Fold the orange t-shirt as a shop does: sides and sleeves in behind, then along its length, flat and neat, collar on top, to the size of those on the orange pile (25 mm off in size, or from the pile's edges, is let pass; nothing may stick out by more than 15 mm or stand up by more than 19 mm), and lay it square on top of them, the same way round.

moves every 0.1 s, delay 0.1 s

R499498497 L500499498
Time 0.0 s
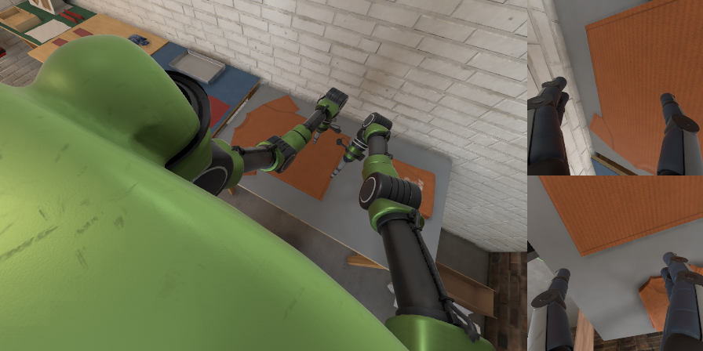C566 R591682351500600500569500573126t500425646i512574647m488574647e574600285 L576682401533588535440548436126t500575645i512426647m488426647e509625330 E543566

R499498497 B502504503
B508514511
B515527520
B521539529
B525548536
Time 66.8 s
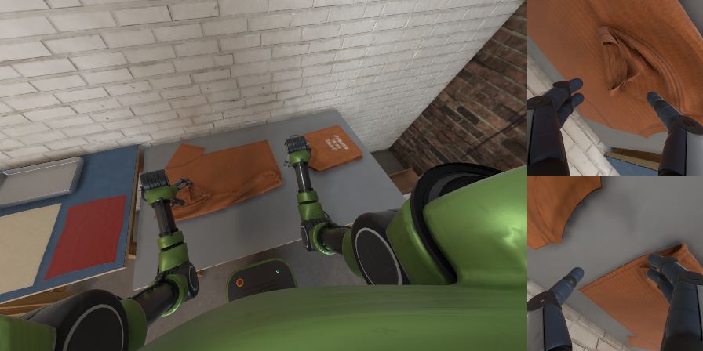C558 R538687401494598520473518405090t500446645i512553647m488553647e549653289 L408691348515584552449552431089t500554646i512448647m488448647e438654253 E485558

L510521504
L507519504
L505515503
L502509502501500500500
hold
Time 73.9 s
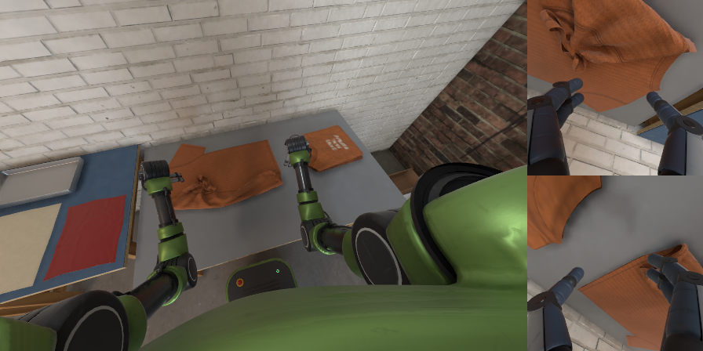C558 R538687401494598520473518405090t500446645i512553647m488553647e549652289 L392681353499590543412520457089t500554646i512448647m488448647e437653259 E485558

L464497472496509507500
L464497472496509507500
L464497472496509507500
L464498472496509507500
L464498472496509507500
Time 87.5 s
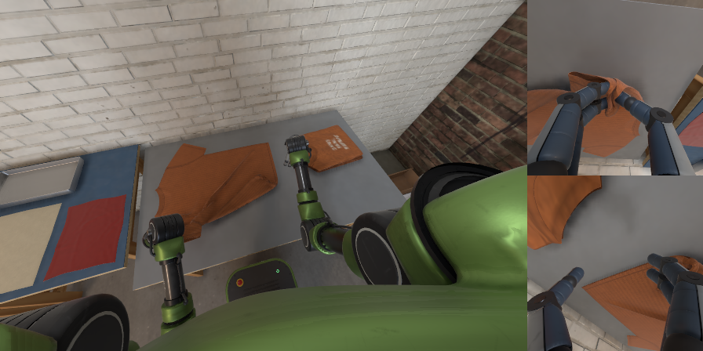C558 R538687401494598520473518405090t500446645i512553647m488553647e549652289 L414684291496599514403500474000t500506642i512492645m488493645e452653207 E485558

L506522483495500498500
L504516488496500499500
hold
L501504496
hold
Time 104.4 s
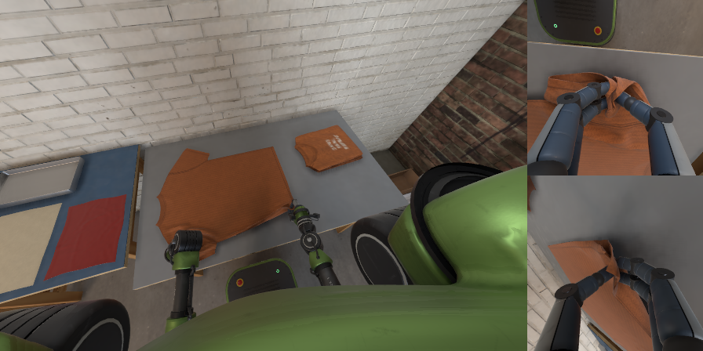C558 R533702325483579559503561420000t500491643i512510645m488508644e565638200 L420707272500600501403500474000t500506642i512492645m488493645e447650191 E485558

L500507502
L500505502
L500504501
L500503500
hold
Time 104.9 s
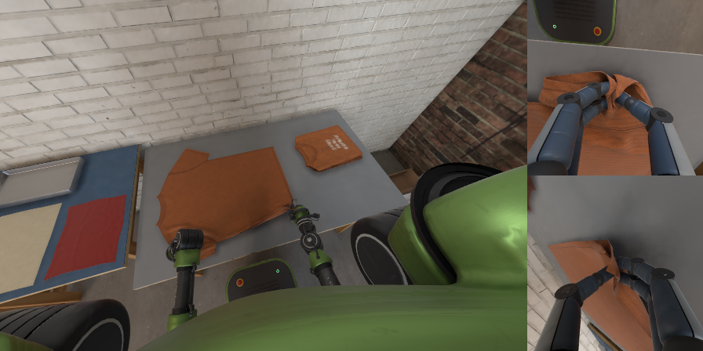C558 R533702325483579559503561420000t500491643i512510645m488508644e565638200 L420709273500600500403500474000t500506642i512492645m488493645e446650192 E485558

hold
L500500500
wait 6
Lt500493497i500508497m500507497
Lt500501500i500501499m500500499
Lt500508503i500495501m500494501
Lt500510503i500494501m500493501
Lt500510503i500493501m500492502
Lt500506501i500494501m500493502
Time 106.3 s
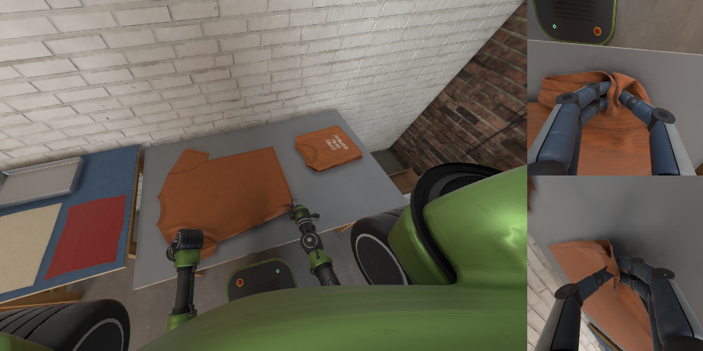C558 R533702325483579559503561420000t500491643i512510645m488508644e565638200 L420709273500600500403500474005t500511644i512489646m488490645e446650192 E485558

Lt500504500i500493501m500491502
Lt500502500i500494501m500491502
Lt500504500i500492501m500489501
Lm500490501
Li500495500
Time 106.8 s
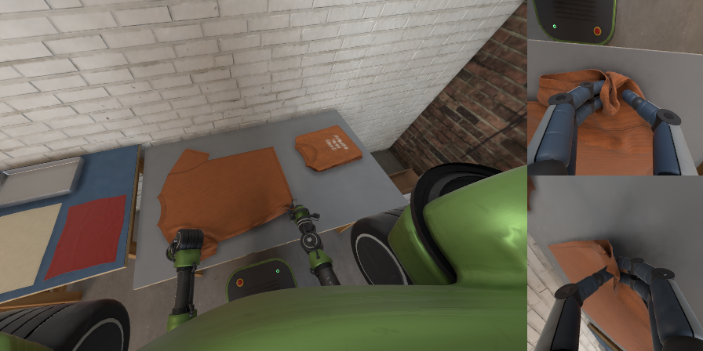C558 R533702325483579559503561420000t500491643i512510645m488508644e565638200 L420709273500600500403500474020t500518645i512480647m488482646e446650192 E485558

Lt500503500i500495500m500492501
Lt500503500i500495500m500493501
Lt500504500i500495500m500493501
Lt500504500i500495500m500493501
L500500500t500504500i500496500m500493501
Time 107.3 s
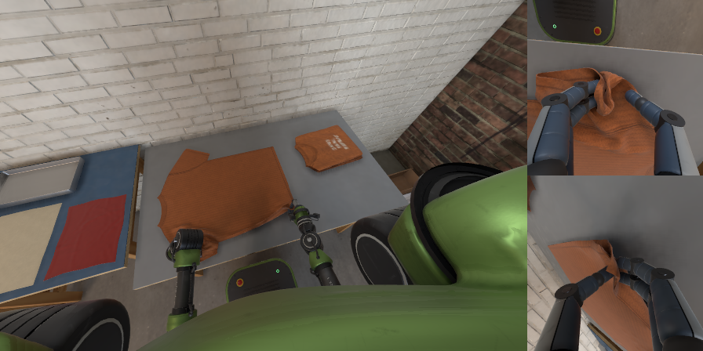C558 R533702325483579559503561420000t500491643i512510645m488508644e565638200 L420709273500600500404500474032t500523645i512473647m488474647e446650192 E485558

Lt500504500i500495500m500492501
L500501500t500504500m500492500
Lt500505500i500498500m500492500
L500501500i500501500m500493500
Lt500505500i500499500m500492500
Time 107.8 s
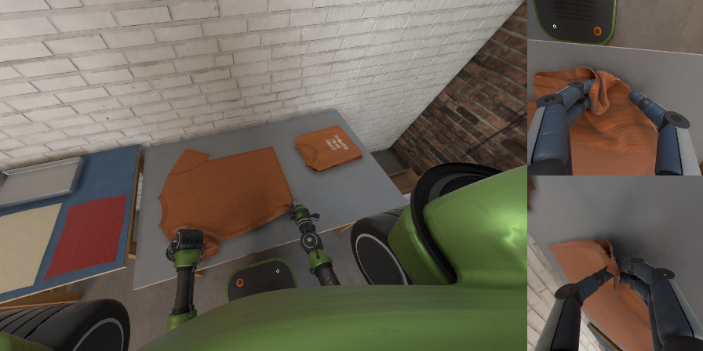C558 R533702325483579559503561420000t500492643i512510645m488508644e565638200 L420709273500600500403500474044t500529645i512468647m488467646e447650192 E485558

hold
Lt500505500i500495500m500492500
hold
hold
Lt500503500i500495499m500496500
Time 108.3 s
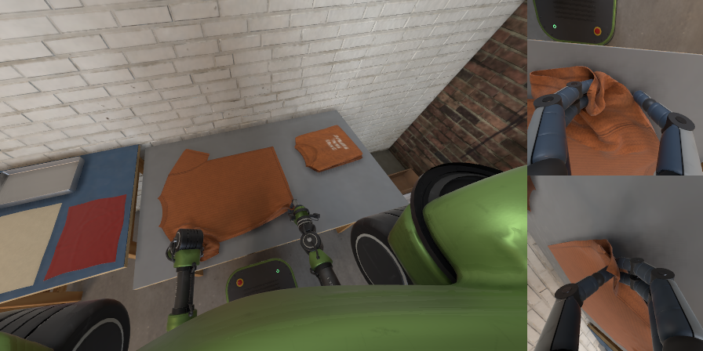C558 R533702325483579559503561420000t500492643i512510645m488508644e565638200 L420709273500600500404500474055t500535645i512465647m488460646e447650192 E485558

Lt500503500
Lt500503500i500495500m500496501
Lt500504500m500495500
Li500499501m500496501
Lt500505500i500498500m500495500
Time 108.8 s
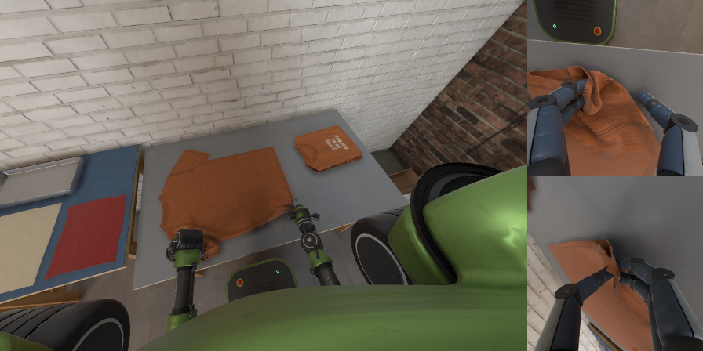C558 R533702325483579559503561420000t500492643i512510645m488508644e565638200 L420709273500600500403500474065t500540645i512459646m488457646e447650192 E485558

hold
Li500498500
hold
Lm500499500
Lm500499501
Lm500500501
Lm500501501
hold
Lm500501500
L500500500m500501500
L501499500m500502500
L502497500
